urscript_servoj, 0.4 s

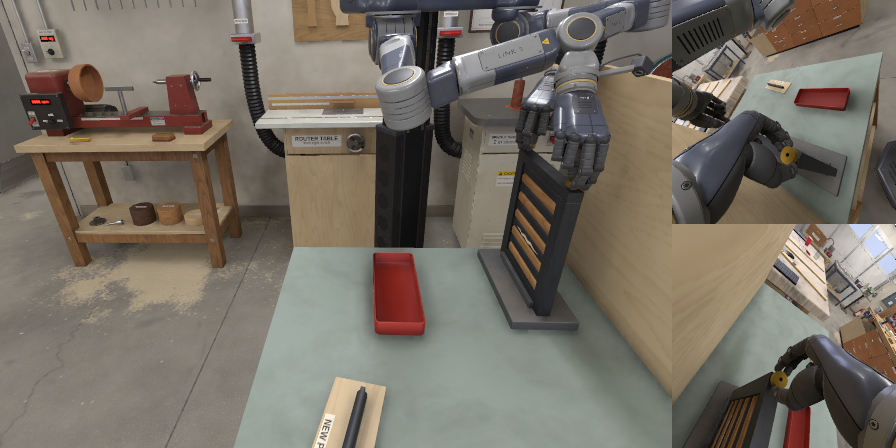R joints 27 76 -72 86 36 -105 83, 581 -177 315, 0 0 -100, 77 -63 0, 21, tips 15 25 125, 24 60 126, 6 62 125, -10 40 66, -21 39 59. L joints 25 99 -95 106 92 -46 9, 393 -58 314, 0 0 -100, -28 96 0, 23, tips 15 -24 125, 24 -62 126, 6 -63 125, -10 -40 66, -21 -39 60. Torso joints 692. Base. Camera 945 -838 578, -78 42 -47, 48 87 -3
servoj([0.4777, 1.3272, -1.2605, 1.5067, 0.6200, -1.8360, 1.4488]) # right
rq_move(200) # right
set_thumb([0.015, 0.025, 0.125]) # right
set_index([0.024, 0.060, 0.126]) # right
set_middle([0.006, 0.062, 0.125]) # right
set_ring([-0.010, 0.040, 0.066]) # right
set_little([-0.021, 0.039, 0.059]) # right
servoj([0.4315, 1.7283, -1.6534, 1.8482, 1.6010, -0.8065, 0.1594]) # left
rq_move(193) # left
set_thumb([0.015, -0.024, 0.125]) # left
set_index([0.024, -0.062, 0.126]) # left
set_middle([0.006, -0.063, 0.125]) # left
set_ring([-0.010, -0.040, 0.066]) # left
set_little([-0.021, -0.039, 0.060]) # left
set_torso([0.692])
set_base([0.000, 0.000, 0.0000])

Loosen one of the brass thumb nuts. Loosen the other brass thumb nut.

servoj([0.6593, 1.3072, -1.2717, 1.6250, 0.7426, -1.5376, 1.0132]) # right
rq_move(243) # right
set_thumb([0.016, 0.043, 0.120]) # right
set_index([0.022, 0.049, 0.122]) # right
set_middle([0.006, 0.054, 0.122]) # right
set_ring([-0.010, 0.040, 0.061]) # right
set_little([-0.020, 0.040, 0.055]) # right
servoj([0.3511, 1.7408, -1.6454, 1.9689, 1.1747, -1.0230, 0.9753]) # left
rq_move(243) # left
set_thumb([0.016, -0.040, 0.121]) # left
set_index([0.022, -0.055, 0.123]) # left
set_middle([0.006, -0.053, 0.122]) # left
set_ring([-0.010, -0.040, 0.062]) # left
set_little([-0.020, -0.039, 0.056]) # left
set_base([0.000, 0.000, 0.0001])
